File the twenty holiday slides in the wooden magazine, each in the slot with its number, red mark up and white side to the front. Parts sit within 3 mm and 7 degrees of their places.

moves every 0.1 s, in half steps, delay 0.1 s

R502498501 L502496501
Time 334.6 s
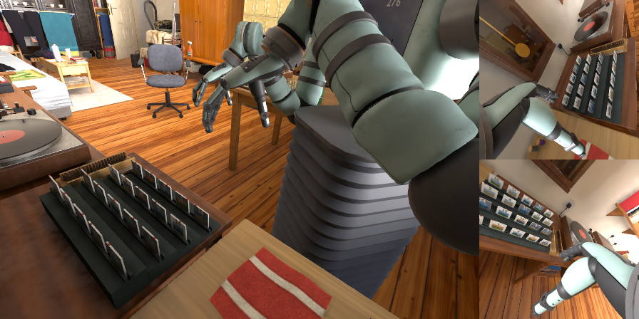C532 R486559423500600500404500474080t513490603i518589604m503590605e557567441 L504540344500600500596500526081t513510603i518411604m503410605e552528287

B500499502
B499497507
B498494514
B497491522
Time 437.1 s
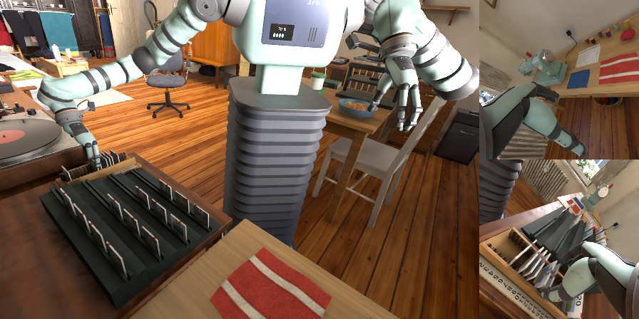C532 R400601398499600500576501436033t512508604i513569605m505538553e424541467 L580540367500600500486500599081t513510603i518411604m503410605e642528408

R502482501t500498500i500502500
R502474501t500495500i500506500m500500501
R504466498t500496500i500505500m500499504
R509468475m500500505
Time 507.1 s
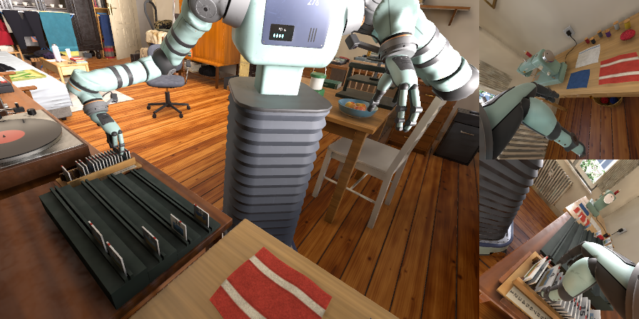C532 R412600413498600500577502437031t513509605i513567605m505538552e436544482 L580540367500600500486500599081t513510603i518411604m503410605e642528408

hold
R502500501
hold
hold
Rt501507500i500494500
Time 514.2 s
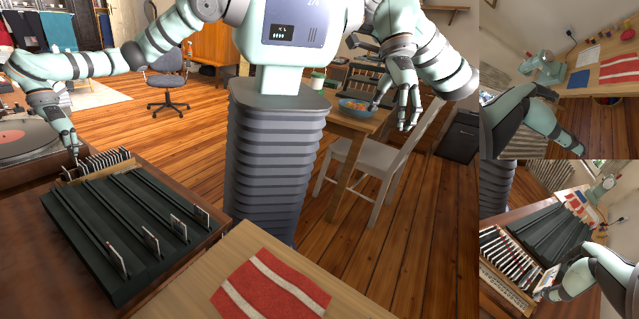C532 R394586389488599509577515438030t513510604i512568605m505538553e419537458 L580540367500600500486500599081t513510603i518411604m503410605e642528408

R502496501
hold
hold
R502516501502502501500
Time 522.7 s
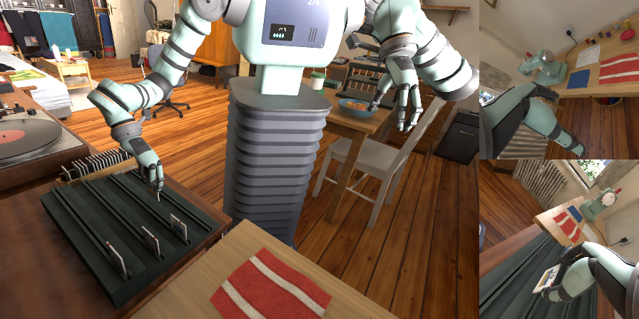C532 R452591366496600503578505437031t513509604i513567605m505538553e437556448 L580540367500600500486500599081t513510603i518411604m503410605e642528408

R400488537504500505500e463468520
R399488534504500505500e465468517
R399488534504500505500e467470513
R401490535504500505500e471472511
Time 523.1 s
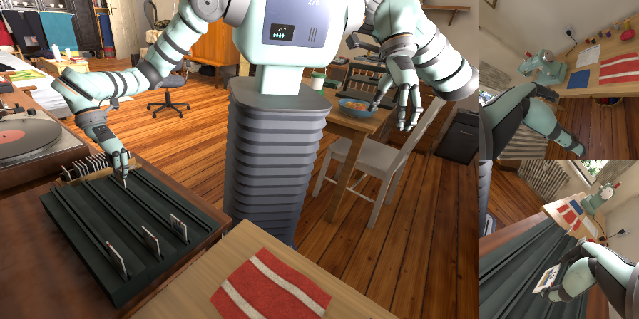C532 R429589373494600506578509437031t513509604i513567605m505538553e429549453 L580540367500600500486500599081t513510603i518411604m503410605e642528408

R401488535503500506500e474470506
R404488535
R408490532502500504500
R421492529504500505500
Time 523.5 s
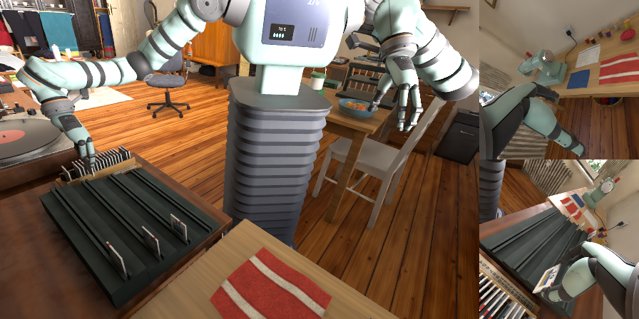C532 R407587380491599508577512438031t513509604i513567605m505538553e423542454 L580540367500600500486500599081t513510603i518411604m503410605e642528408

R439492522
R459494516
R476494509501502503500
R490496506
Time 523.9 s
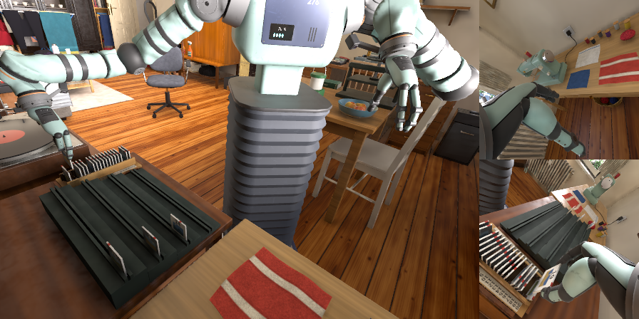C532 R392586385490599509577514438031t513509604i513567605m505538553e419538452 L579540367500600500486500599081t513510603i518411604m503410605e642529408

R500496504501500503500
hold
hold
hold
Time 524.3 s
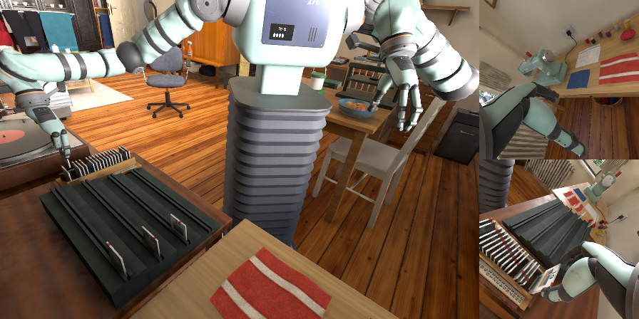C532 R391586386488599510577515438031t513509604i513567605m505538553e418537452 L580540367500600500486500599081t513510603i518411604m503410605e642529408

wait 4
R503516502499500502500
R504534500499502502500
R502534501e516524488
R502524501
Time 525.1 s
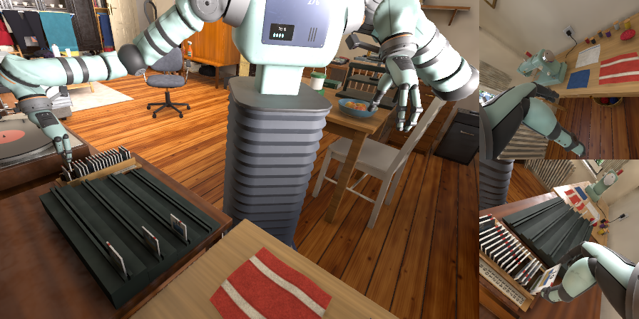C532 R391591386488599510576516437031t513509604i513567605m505538553e421540451 L580540367500600500486500599081t513510603i518411604m503410605e642528408

R503514502
R503506502499500502500
R504504500
R504502500
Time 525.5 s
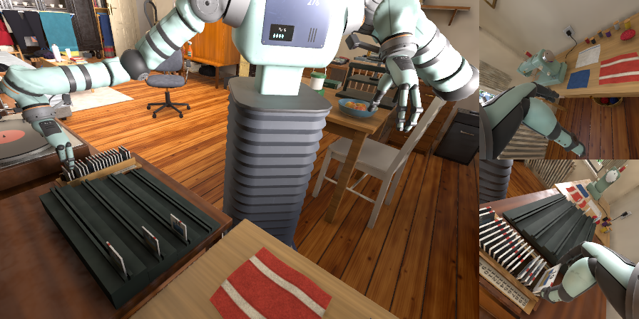C532 R391594386487599510576516437031t513509604i513567605m505538553e422542450 L580540367500600500486500599081t513510603i518411604m503410605e642528408

R503502499498500496500
R502502501494500494500
R498502503492500491500
R496504507491500488500t502509500
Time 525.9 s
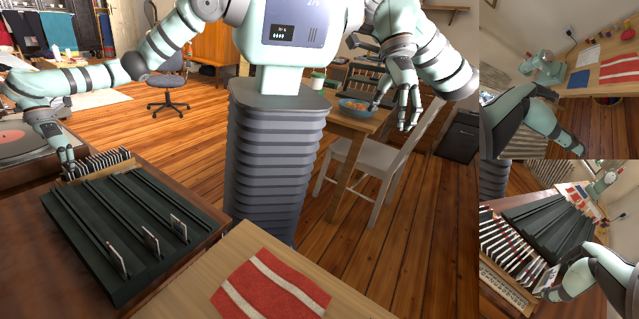C532 R392596385490599507576512437031t513509604i513567605m505538553e422543449 L580540367500600500486500599081t513510603i518411604m503410605e642528408

R495508509492500491500
R496512507493500492500
R497516505494500494500
R498516503
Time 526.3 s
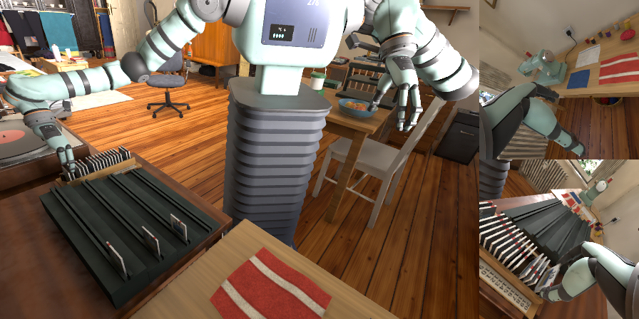C532 R391599386498600501577502436031t514509605i513567605m505538553e423544447 L580540367500600500486500599081t513510603i518411604m503410605e642528408

R500508504498500499500
R501500503
hold
hold
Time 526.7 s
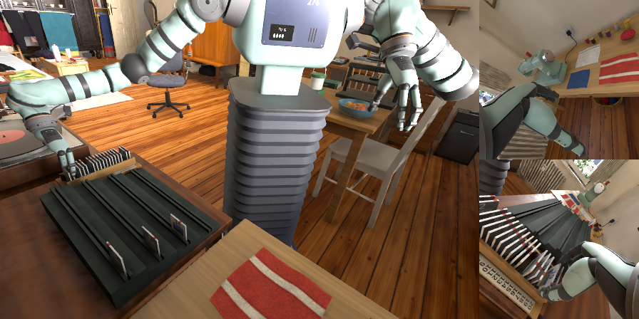C532 R390601386499600500577500436031t514509605i513567605m505538553e423544447 L580540367500600500486500599081t513510603i518411604m503410605e642528408

Rt500507500i500494500
R502498501t500502500i500498500
R502496501t500499500i500501500
R501494503t500498500i500501500
R501488503t500498500i500502500
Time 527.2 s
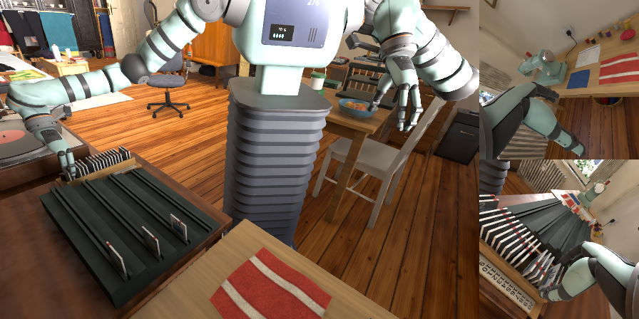C532 R390601386499600500577500436033t514508605i513568605m505538553e423544447 L580540367500600500486500599081t513510603i518411604m503410605e642528408

R502480501t500497500i500502500
R503474502t500495500i500506500m500500501
R506470501t500497500m500499505
R527476490t499499500m500498506
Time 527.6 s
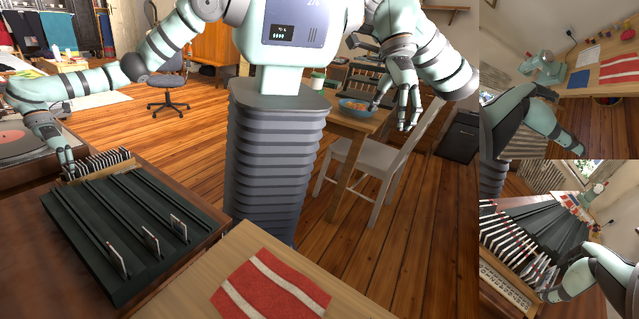C532 R390598386499600500577500436037t514505605i513571605m505538553e422543448 L580540367500600500486500599081t513510603i518411604m503410605e642528408

R551484476m500499506
R571486465m500500505
R587484458
R593486454e525526496
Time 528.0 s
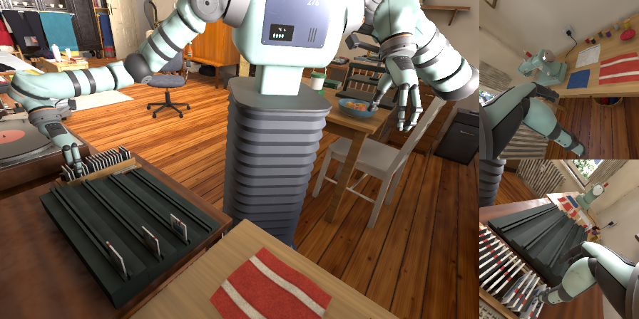C532 R400594381499600500577501436039t513504605i513575605m505536560e424545451 L580540367500600500486500599081t513510603i518411604m503410605e642528408

R594488453m500500501e528526488
R592488452e523522483
R591490453e524520479
R593492454e524522475
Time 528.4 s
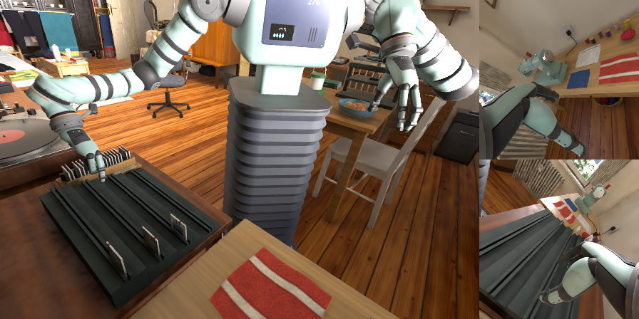C532 R423592369499600500577501436039t513504605i513575605m505537562e431551448 L580540367500600500486500599081t513510603i518411604m503410605e642529408

R593492454e526522471
R593494454e527522465
R591496453499498497500e530520460
R593498454e534520457
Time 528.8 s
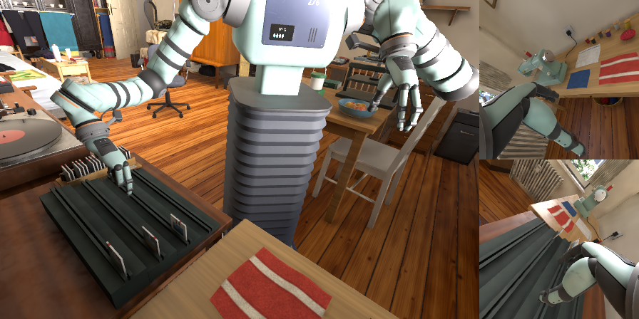C532 R441591360499600500577501436039t513504605i513575605m505537562e435555443 L580540367500600500486500599081t513510603i518411604m503410605e642528408

R593498454e539518456
R590500455e540516454
R585502457e541514457
R574502464e538512462
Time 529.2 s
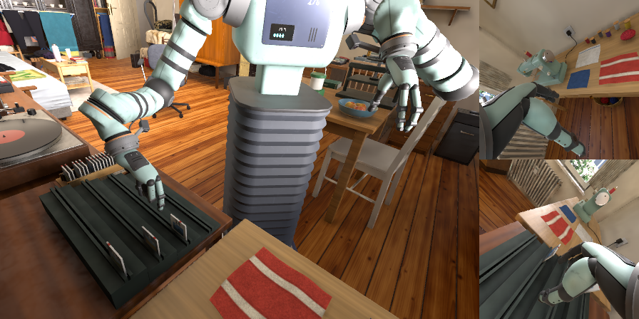C532 R462592349500600500578500437039t513504605i513575605m505537562e444559433 L580540367500600500486500599081t513510603i518411604m503410605e642528408

R559500474e531508470
R539500483
R522498490
R509498496
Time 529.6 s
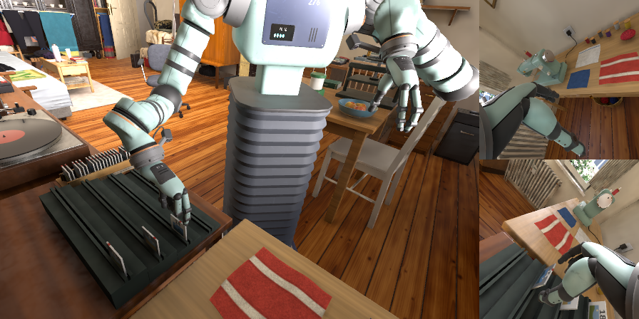C532 R475593342500600500578500437039t513504605i513575605m505537562e450561426 L580540367500600500486500599081t513510603i518411604m503410605e642528408

hold
hold
hold
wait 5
R501510503t500504500i500495500
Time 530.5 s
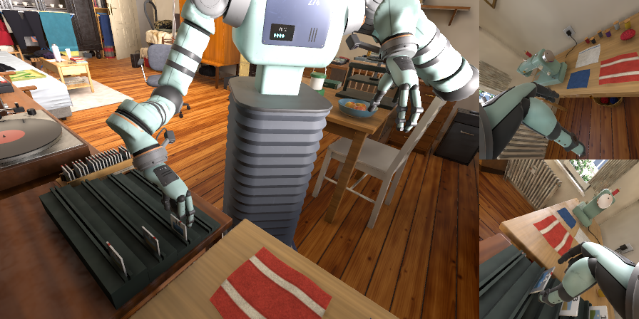C532 R476593342500600500578500437039t513504605i513575605m505537562e451561426 L580540367500600500486500599081t513510603i518411604m503410605e642528408

R501522503t500509500
R500520500i500495500
R500512500t500502500i500495500
R501506503t500498500i500498500
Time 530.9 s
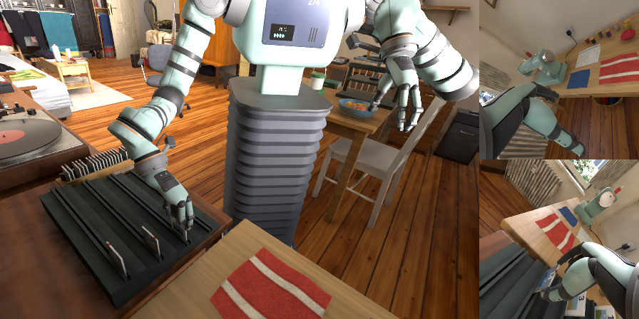C532 R476597342500600500578500437031t513510605i513571605m505537562e452561426 L580540367500600500486500599081t513510603i518411604m503410605e642528408

Rt500502500i500494500m500500499
Rt500507499i500492499m500500497
hold
Rt501509499i501492499m500500497
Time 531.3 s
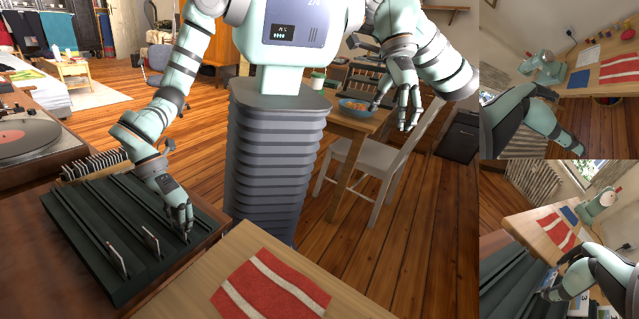C532 R476598342500600500578500437031t513509605i513568605m505537561e452561426 L580540367500600500486500599081t513510603i518411604m503410605e642528408

R500494500t501510499m500500497
R500488500i501492500
R501482503m500500497
R501470503
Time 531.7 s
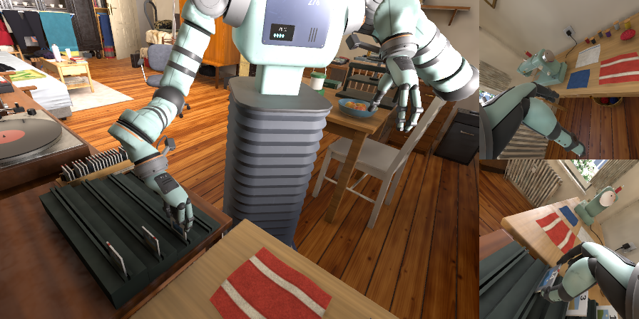C532 R476597342500600500578500437030t513510604i513568605m505537557e452561426 L580540367500600500486500599081t513510603i518411604m503410605e642528408

R498464503500504500500
R482472515502522501500t500508499m500500498e497504517
R463484527505542503500e502510540
R448490539506560506500e505514556
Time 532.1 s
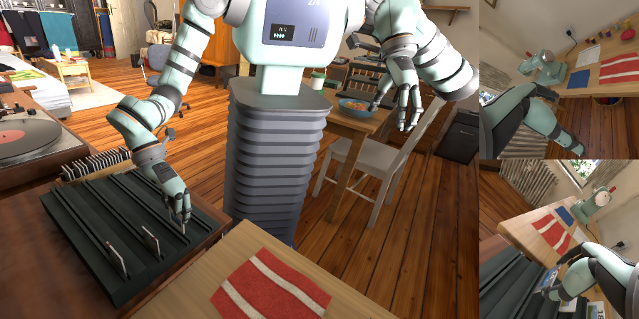C532 R474591343500600500573501431030t513510604i513568605m506537555e450561428 L580540367500600500486500599081t513510603i518411604m503410605e642528408

R437490545506572506500m500501499e512514563
R434492547507578504500e520514558
R431492548508580502500e528512548
R431492548508578502500e534512538
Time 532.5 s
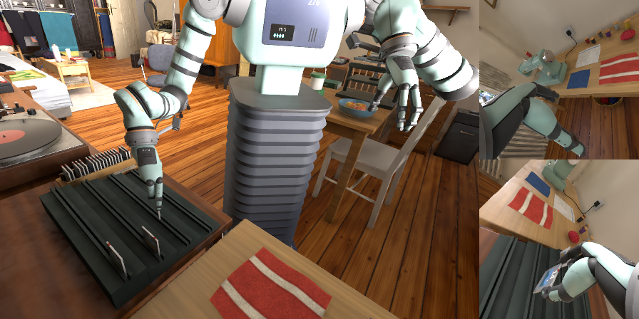C532 R461590352498600506529506404030t513510604i513568605m505537553e453564441 L580540367500600500486500599081t513510603i518411604m503410605e642528408

R431492548509578501500e540512527
R430492550507580500500e518506524
R430494550507580500500e504502521
R430494550504578500500e498498515
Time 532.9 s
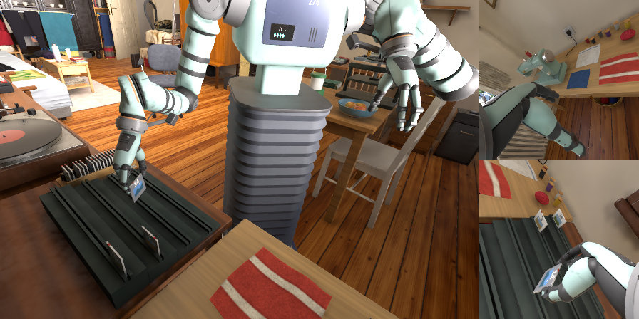C532 R446588362505599511469512406030t513510604i513568606m505538553e459566448 L580540367500600500486500599081t513510603i518411604m503410605e642528408

R432494551504578500500e496498511
R430492550504578498500e502500501
R430494550503580499500e500500496
R432494551503580499500e501500491
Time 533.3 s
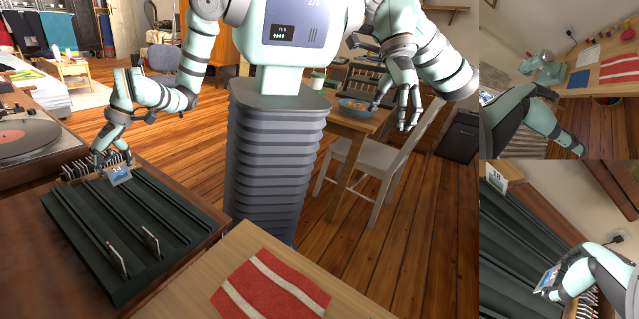C532 R428587374514599508417516446030t513510604i513568606m505538553e458566451 L580540367500600500486500599081t513510603i518411604m503410605e642528408

R432494551502578501500e503502483
R433494549502578501500e500500477
R432496551502578501500e504502465
R433496549502578501500e514504452
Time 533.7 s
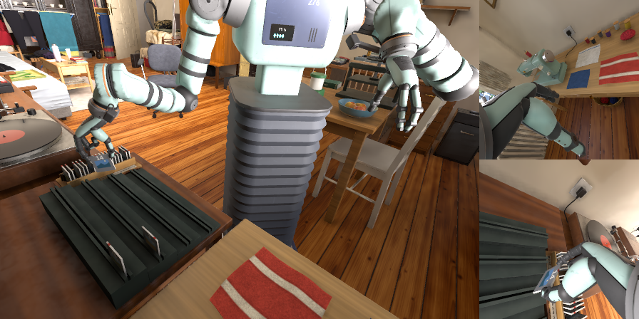C532 R415586383517599501401517495030t513510604i513568606m505538553e459566448 L580540367500600500486500599081t513510603i518411604m503410605e642528408

R438496547503574502500e514502443
R449496540503562502500e508498447
R459498532502550501500e505496452
R474498522502534501500
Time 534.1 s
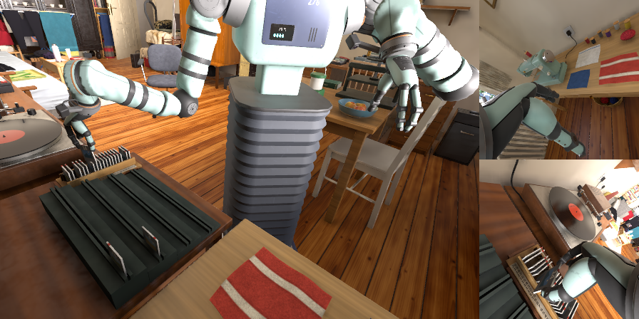C532 R401586393514599493413516547030t513510604i513568606m505538553e461566438 L580540367500600500486500599081t513510603i518411604m503410605e642528408

R486498513502520501500
R494498506502510501500
hold
hold
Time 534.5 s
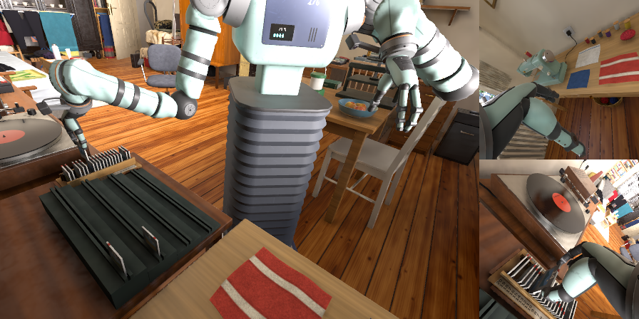C532 R396586396512599491424515563030t513510604i513568606m505538553e461565432 L580540367500600500486500599081t513510603i518411604m503410605e642528408

hold
hold
R499516502
R500534500502498501500
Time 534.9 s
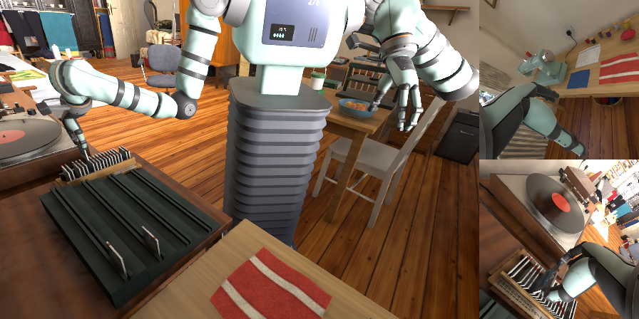C532 R396586396512599491424515563030t513510604i513568606m505538553e461565432 L580540367500600500486500599081t513510603i518411604m503410605e642528408

R502534501
R501524503500500500500
R499514502
R498508503
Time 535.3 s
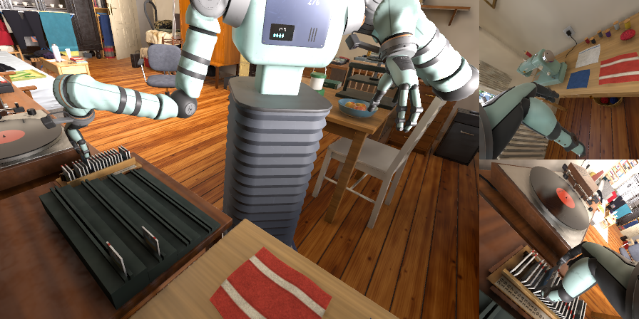C532 R396594396512599492423514563030t513510604i513568606m505538553e460566436 L580540367500600500486500599081t513510603i518411604m503410605e642528408

R498504503
R498502503
R500502504502500504500
R501502503505500507500
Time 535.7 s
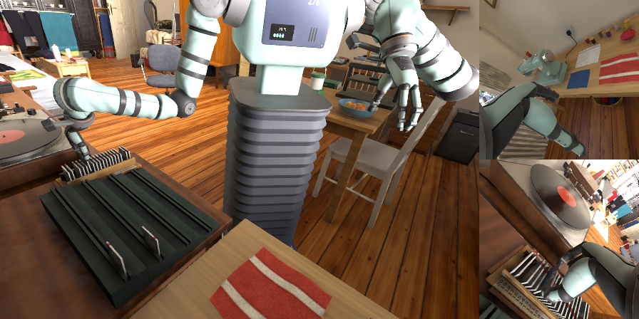C532 R396596396511599493423513563030t513510604i513568606m505538553e460566438 L580540367500600500486500599081t513510603i518411604m503410605e642528408

R504502500508500509500
R506504497509500512500
R507510495507500511500
R506514497507500508500
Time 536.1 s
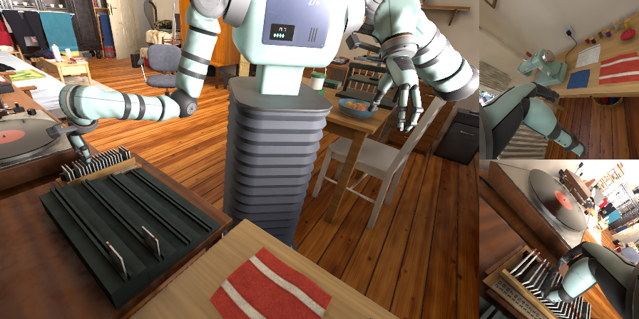C532 R396598396503600499423503563030t513509604i513567606m505538553e460566438 L580540367500600500486500599081t513510603i518411604m503410605e642528408

R505516499504500505500e495500509
R504516500502500504500
R502510501
hold
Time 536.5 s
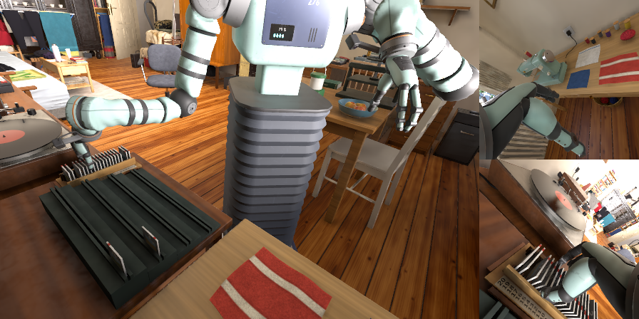C532 R397601395500600502423498563030t513509604i513567606m505538553e459566440 L580540367500600500486500599081t513510603i518411604m503410605e642528408

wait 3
Rt500507500i500494499
R502498501t500502500i500498500
R502496501t500499500i500501500
R501494503t500499500i500501500
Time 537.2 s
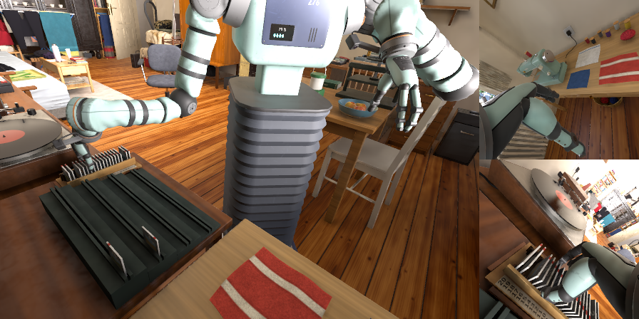C532 R397601395500600502423499563031t513509604i513568605m505538553e460566440 L580540367500600500486500599081t513510603i518411604m503410605e642528408

R501488503t500498500i500502500
R502482501t500497500i500502500
R502474501t500495500i500506500m500500501
R503470499500496500500t500496500i500505500m500499505
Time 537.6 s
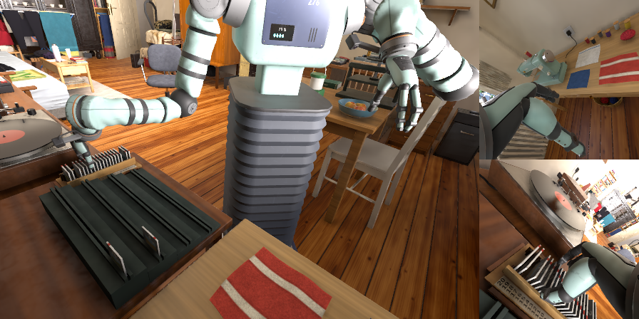C532 R397600395500600502423499563034t512507604i513570605m505538553e460566439 L580540367500600500486500599081t513510603i518411604m503410605e642528408

R517476487498478496500m500499506
R533484471495458493500m500499506e495500529
R545486459495440488500m500500505e484498539
R552484449495428485500e476494542
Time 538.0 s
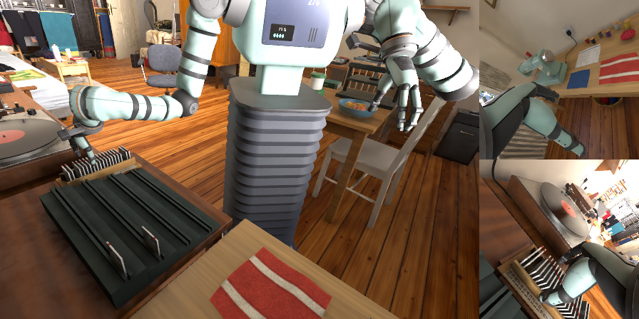C532 R402595390503600500410503544040t512503604i513575605m505536560e459566444 L580540367500600500486500599081t513510603i518411604m503410605e642528408

R557484445495422485500t500501500e468490535
R559486442497420485500e463486525
R559488442501420487500e458482513
R559488442502422489500e454480504
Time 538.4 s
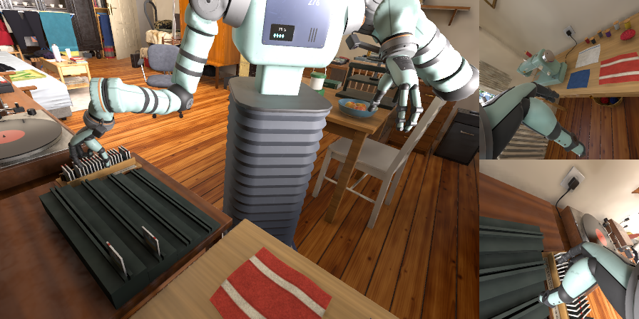C532 R415592378513599504402514487039t513504604i513575605m505537562e451563449 L580540367500600500486500599081t513510603i518411604m503410605e642528408

R559488442502422489500
R559490442501420491500
R559490442500420496500
R562490441499422497500
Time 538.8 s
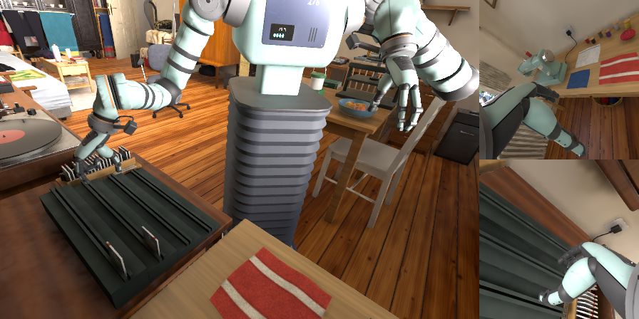C532 R426590367514598513423519440039t513504604i513575605m505537562e444560448 L580540367500600500486500599081t513510603i518411604m503410605e642528408

R562492444498422499500
R562492444496420500500
R561492443494420499500
R560494444492420498500
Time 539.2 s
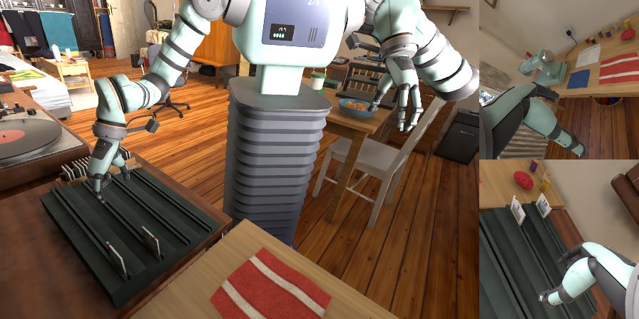C532 R440589354504598518471519406039t513504604i513575605m505537562e437555440 L580540367500600500486500599081t513510603i518411604m503410605e642528408

R560494444488420497500
R560494444486422496500
R559496446487424495500e506490441
R555496449486426492500e515492437
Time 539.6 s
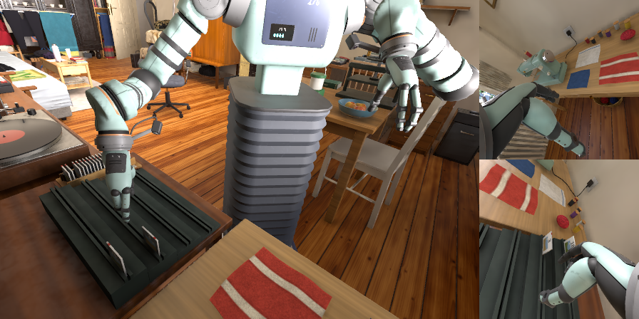C532 R453589341496599511530512405039t513504604i513575605m505537562e434551429 L580540367500600500486500599081t513510603i518411604m503410605e642528408

R548498456489436491500e517492443
R538498466491450492500
R526500478494466494500
R514498487498480496500
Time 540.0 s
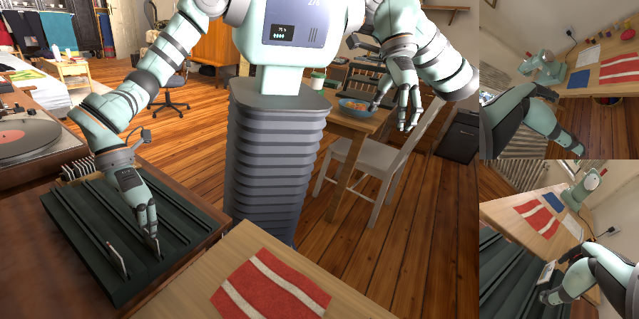C532 R463589331498600501571502430039t513504604i513575605m505537562e437550417 L580540367500600500486500599081t513510603i518411604m503410605e642528408

R506498497498490499500
hold
R501496503
hold
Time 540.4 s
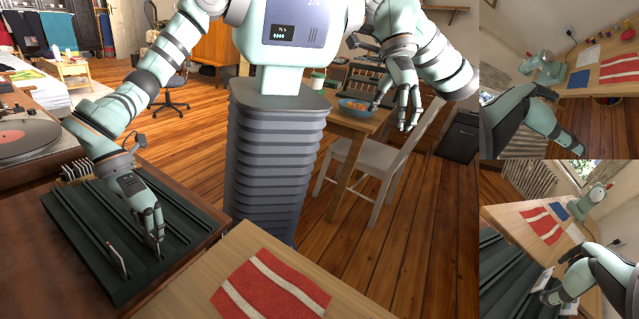C532 R465590329500600500578500437039t513504604i513575605m505537562e438549414 L580540367500600500486500599081t513510603i518411604m503410605e642528408

hold
R502510501t500503500i500498500
R503522499501500498500t500505500i500493500
R503520502t500505500i500491500
R502512504t500505500i500496500
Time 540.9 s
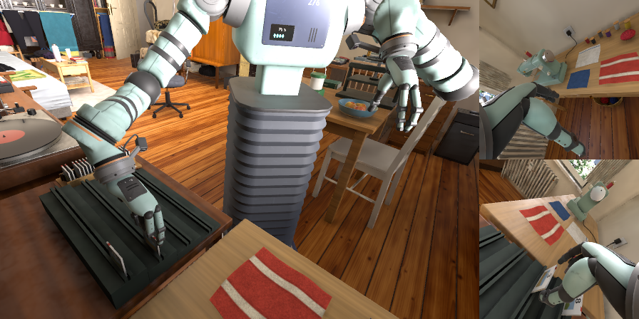C532 R465592329500600500578500437036t513506604i513573606m505537562e439549413 L580540367500600500486500599081t513510603i518411604m503410605e642528408

R501504503t500504500i500496500
Rt500502501
Rt501506500i501493499m500500498
Rt501508500i501491499m500500497
